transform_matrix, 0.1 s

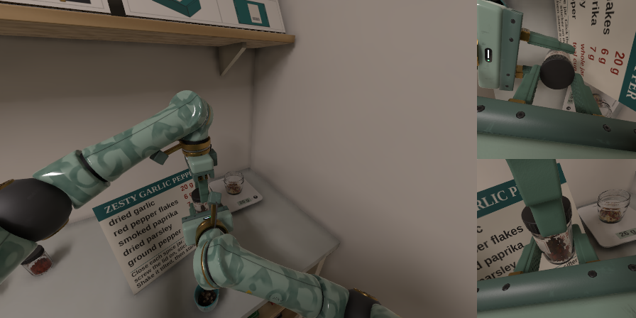R 553 50 155, 94 24 -23, 25 -97 2, 42. L 546 45 211, 0 0 -100, 95 32 0, 46. Base. Camera 170 -11 509, 87 -10 -48, -12 -99 0
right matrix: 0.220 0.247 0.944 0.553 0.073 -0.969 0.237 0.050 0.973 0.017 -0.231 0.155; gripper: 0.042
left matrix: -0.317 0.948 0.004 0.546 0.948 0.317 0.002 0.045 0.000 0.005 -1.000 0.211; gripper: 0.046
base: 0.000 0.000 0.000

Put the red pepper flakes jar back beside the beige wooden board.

right matrix: 0.221 0.247 0.944 0.554 0.073 -0.969 0.237 0.050 0.973 0.017 -0.232 0.156; gripper: 0.078
left matrix: -0.315 0.949 0.004 0.546 0.949 0.315 0.003 0.046 0.001 0.005 -1.000 0.212; gripper: 0.036
